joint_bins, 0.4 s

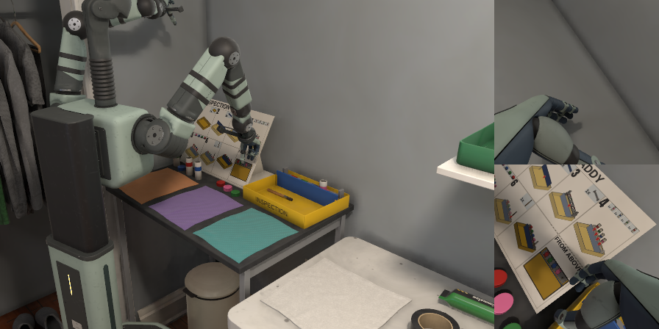R joints 152 20 -5 127 -4 11 -16, 474 -239 131, -1 15 -99, 100 2 -1, 38, tips 13 14 104, 20 65 105, 5 65 105, -8 34 55. L joints 169 2 51 77 76 8 9, 546 137 630, 79 18 -58, -44 -49 -75, 80, tips 12 7 104, 18 -85 106, 3 -86 105, -11 -86 102. Torso joints 732. Base. Camera -872 -1075 757, 79 49 -38, 53 -85 0

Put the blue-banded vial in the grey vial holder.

121 97 162 139 141 146 171 125 128 127 128 128 128 128 128 129 128 128 128 128 128 128 128 128 128 128 128 252 128 128 128 128 128 128 128 128 128 128 128 128 128 128 128 128
